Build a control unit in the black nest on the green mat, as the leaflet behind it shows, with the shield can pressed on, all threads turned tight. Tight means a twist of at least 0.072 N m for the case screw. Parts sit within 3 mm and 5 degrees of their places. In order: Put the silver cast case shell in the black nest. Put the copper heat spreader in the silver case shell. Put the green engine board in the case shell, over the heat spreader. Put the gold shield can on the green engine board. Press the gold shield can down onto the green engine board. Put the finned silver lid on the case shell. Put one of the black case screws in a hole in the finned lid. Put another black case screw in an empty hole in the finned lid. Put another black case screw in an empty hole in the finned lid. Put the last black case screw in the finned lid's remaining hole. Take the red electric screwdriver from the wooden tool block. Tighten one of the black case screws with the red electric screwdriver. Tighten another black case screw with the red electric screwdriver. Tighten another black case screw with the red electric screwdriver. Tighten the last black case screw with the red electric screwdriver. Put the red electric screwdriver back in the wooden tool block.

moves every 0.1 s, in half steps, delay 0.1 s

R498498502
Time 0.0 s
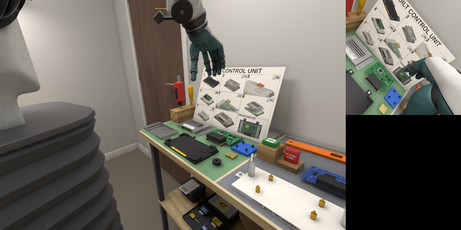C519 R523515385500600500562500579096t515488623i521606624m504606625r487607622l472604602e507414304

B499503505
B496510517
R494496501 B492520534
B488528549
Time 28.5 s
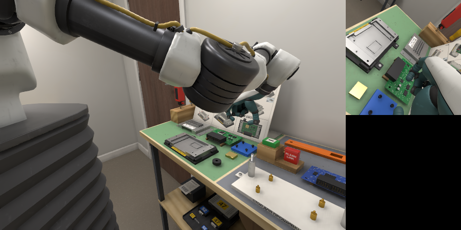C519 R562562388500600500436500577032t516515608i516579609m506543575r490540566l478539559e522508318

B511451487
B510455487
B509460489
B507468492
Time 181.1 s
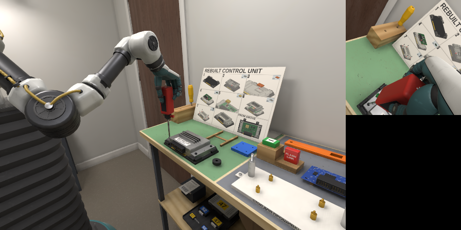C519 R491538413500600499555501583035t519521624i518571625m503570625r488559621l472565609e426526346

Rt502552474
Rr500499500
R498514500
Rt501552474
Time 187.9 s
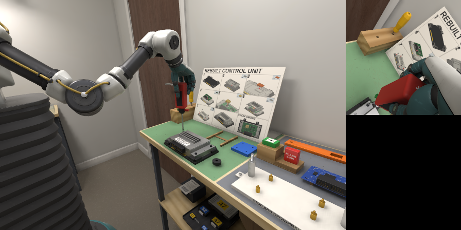C519 R506537425502600497546502589035t518521625i523570626m504571625r488559620l472565609e433523371

R496518499
R496522499
hold
R498522500
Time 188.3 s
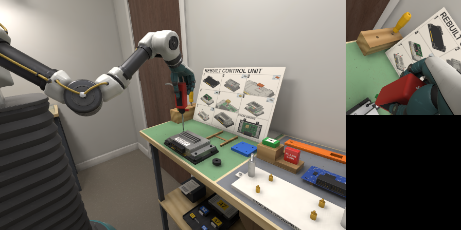C519 R506537426503600497546501589035t518521625i523570626m504571625r488559620l472565609e432523371

R498522500
Rt504554471i496468487m500482494
hold
hold
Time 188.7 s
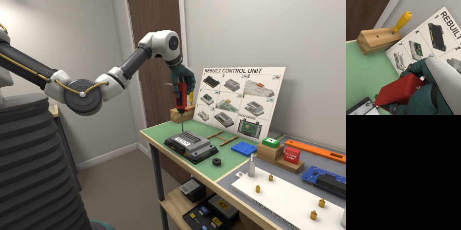C519 R506537425503600497546502589035t517520625i526570626m505572625r488559620l472565609e432523372

Rt510554472i489473489m499479493
Rt515554471m499477492
hold
Rt516552472i494469487r500501500
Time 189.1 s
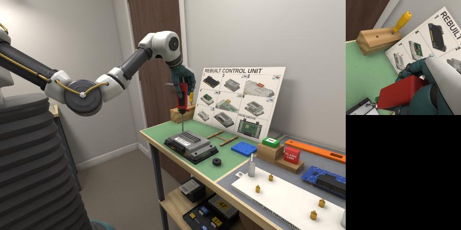C519 R506538426503600497546501589035t509522624i526569626m505575626r487559620l472565609e432523371

Rt513551473i495466487r500503501
Rr500501500
R496518499m498476492r501497499
R496516499
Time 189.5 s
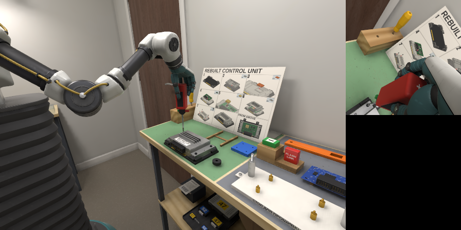C519 R506538426503600497546501589035t516522624i529571626m506574626r488560620l472565609e432523371

hold
Ri493465486m501479493r500501501
hold
R496516499r499503501
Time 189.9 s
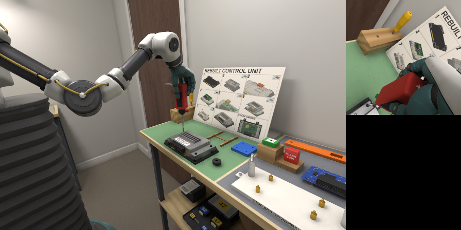C519 R506538426503600497546501589034t521523624i521573626m503572626r488557620l472565609e432523371

R496516499t503550474i500463485r499507502
hold
R496516499t498549475i500462485r500504501
Rt497549475r501495499
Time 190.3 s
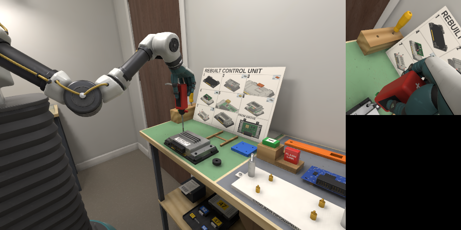C519 R506538426503600497546501589034t525523623i524573626m503571626r487562621l472565609e432523371

hold
R496518497
Rt498550474i497463485r499505501
hold
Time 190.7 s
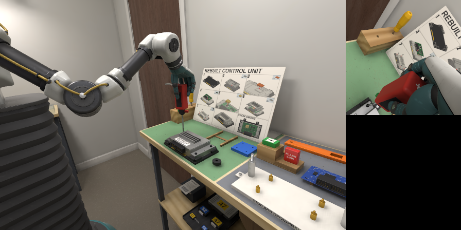C519 R506539426503600497546501589034t522523624i523573626m503571626r488557620l472565609e432523371

hold
Rt501549475m502478491r501498499
Rr501493498
Rt509550475i500466487r501492497
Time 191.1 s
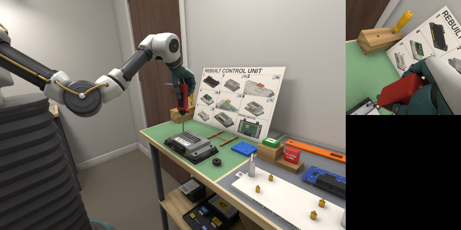C519 R506539426503600497546501589035t509522623i521571626m503574626r487562621l472565609e432523371

Rt515552474i499470488m501478492
Rt521555473i501474490
hold
Rt525556472
